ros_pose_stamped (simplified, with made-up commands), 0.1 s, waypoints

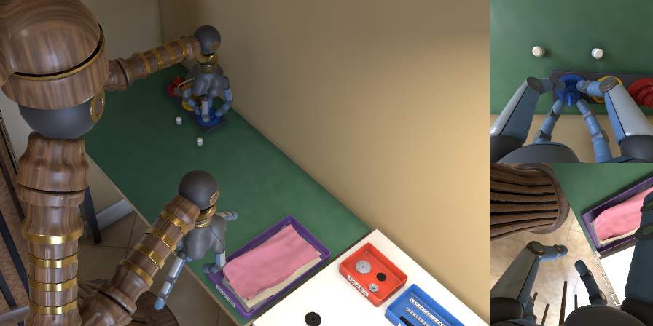R 299 -213 974, -1 5 -100, 54 -84 -5, 28, tips 0 -24 179, 146 0 157, 0 24 179, -146 0 158. L 563 390 826, 0 0 -100, -88 48 0, 42, tips 0 28 180, 30 0 179, 0 -33 180, -31 0 179. Base. Camera 21 -1018 2297, 29 59 -75, 91 -41 3
right_pose: {position: {x: 0.2989, y: -0.2132, z: 0.9740}, orientation: {x: -0.959, y: -0.281, z: 0.000, w: 0.025}}
right_gripper: {position: 0.0280}
right_thumb: {thumb_x: 0.0000, thumb_y: -0.0240, thumb_z: 0.1786}
right_index: {index_x: 0.1461, index_y: -0.0001, index_z: 0.1574}
right_middle: {middle_x: 0.0003, middle_y: 0.0236, middle_z: 0.1790}
right_ring: {ring_x: -0.1458, ring_y: 0.0000, ring_z: 0.1576}
left_pose: {position: {x: 0.5633, y: 0.3896, z: 0.8258}, orientation: {x: 0.512, y: -0.859, z: -0.002, w: 0.001}}
left_gripper: {position: 0.0416}
left_thumb: {thumb_x: 0.0000, thumb_y: 0.0284, thumb_z: 0.1795}
left_index: {index_x: 0.0303, index_y: -0.0003, index_z: 0.1791}
left_middle: {middle_x: 0.0000, middle_y: -0.0329, middle_z: 0.1797}
left_ring: {ring_x: -0.0308, ring_y: 0.0001, ring_z: 0.1794}
base: {forward: 0.0000, left: 0.0000, turn_left: 0.000}

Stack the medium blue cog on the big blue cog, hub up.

right_pose: {position: {x: 0.2990, y: -0.2137, z: 0.9739}, orientation: {x: -0.960, y: -0.277, z: -0.002, w: 0.029}}
right_thumb: {thumb_x: 0.0000, thumb_y: -0.0231, thumb_z: 0.1789}
right_index: {index_x: 0.1458, index_y: -0.0001, index_z: 0.1576}
right_middle: {middle_x: 0.0003, middle_y: 0.0230, middle_z: 0.1786}
right_ring: {ring_x: -0.1457, ring_y: 0.0000, ring_z: 0.1574}
left_pose: {position: {x: 0.5633, y: 0.3896, z: 0.8259}, orientation: {x: 0.512, y: -0.859, z: 0.000, w: -0.003}}
left_gripper: {position: 0.0594}
left_thumb: {thumb_x: 0.0000, thumb_y: 0.0402, thumb_z: 0.1791}
left_index: {index_x: 0.0414, index_y: -0.0002, index_z: 0.1788}
left_middle: {middle_x: 0.0000, middle_y: -0.0429, middle_z: 0.1793}
left_ring: {ring_x: -0.0417, ring_y: 0.0001, ring_z: 0.1791}
base: {forward: 0.0000, left: 0.0001, turn_left: 0.000}
